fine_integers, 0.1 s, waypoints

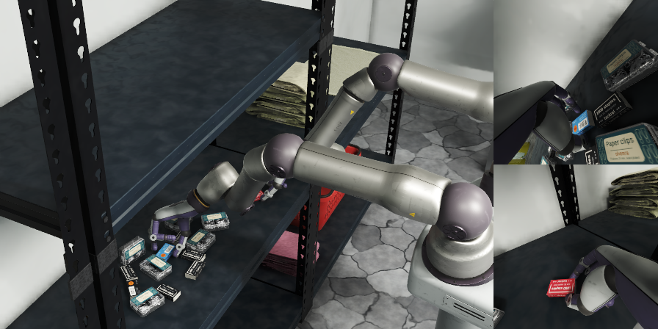R 660 6 613, 32 59 -74, 79 -60 -14, 4, tips 16 31 137, 24 72 138, 5 32 79, -11 28 70. L 703 365 620, -8 42 -90, -89 -43 -12, 21, tips 15 -21 137, 25 -81 138, 5 -36 99, -11 -30 88. Camera -320 1315 1811, 52 -65 -56, -78 -62 0
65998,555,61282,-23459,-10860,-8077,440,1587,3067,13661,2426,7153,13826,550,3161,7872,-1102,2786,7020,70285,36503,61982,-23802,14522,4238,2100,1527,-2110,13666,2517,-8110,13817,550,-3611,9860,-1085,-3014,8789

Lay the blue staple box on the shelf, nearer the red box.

66034,532,61236,-23460,-10866,-8079,0,1763,4296,13340,2322,6015,13536,550,3160,7855,-1089,2802,6978,70332,36510,61954,-23849,14412,4231,2050,1615,-2109,13680,2553,-8128,13814,550,-3648,9779,-1084,-3019,8805
